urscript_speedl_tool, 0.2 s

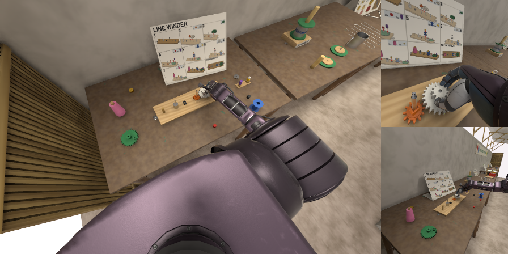R 87 611 502, -38 90 22, 44 -4 90, 28, tips 12 19 104, 20 58 105, 5 60 105, -9 36 47, -18 35 42. Base. Head -30 66. Camera 669, 0 91 41, 100 0 0

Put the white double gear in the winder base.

speedl(in_tool([-0.011, -0.001, 0.022, 0.00, 0.00, 0.00]), a=5)
rq_move(216)
set_thumb([0.000, -0.005, 0.000])
set_index([0.000, 0.000, 0.000])
set_middle([0.000, 0.005, 0.000])
set_ring([0.000, 0.000, 0.000])
set_little([0.000, 0.000, 0.000])
set_base([0.000, 0.000, 0.00])
set_head([0.00, 0.00])
